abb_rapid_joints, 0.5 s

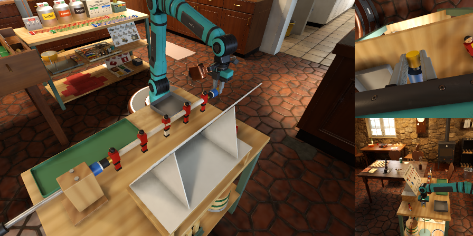R joints -35 3 100 0 77 80, 566 359 128, 0 0 -100, 71 71 0, 23. Base. Camera 1393 176 672, -75 -2 -66, -2 100 0
MoveAbsJ [-35.4,2.6,100.2,0.0,76.9,80.2], vmax, fine, tool0;
g_MoveTo 22.8;
Set_base [0.0,0.0,0.0];

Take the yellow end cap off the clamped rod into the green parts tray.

MoveAbsJ [-39.3,0.2,102.9,0.0,76.8,84.2], vmax, fine, tool0;
g_MoveTo 11.8;
Set_base [0.0,-0.1,0.0];
